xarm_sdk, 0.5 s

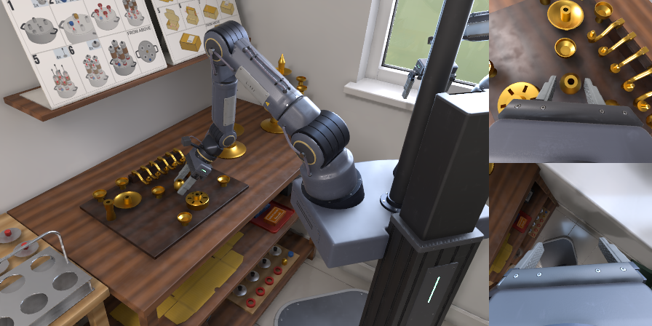R 307 -271 304, 25 -5 -97, -17 -99 0, 110. L 353 522 33, -3 64 -77, 100 5 0, 54. Base. Camera -704 604 799, 81 -23 -54, -25 -97 3
right.set_servo_cartesian([306.7, -271.1, 304.3, 179.9, -15.0, -9.9])
right.set_gripper_position(850)
left.set_servo_cartesian([353.4, 522.3, 32.5, 180.0, -39.9, 93.0])
left.set_gripper_position(421)
base.move(0.0, 0.0, 0.0)

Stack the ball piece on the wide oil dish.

left.set_servo_cartesian([353.8, 522.6, 32.7, 179.5, -39.8, 93.3])
left.set_gripper_position(234)
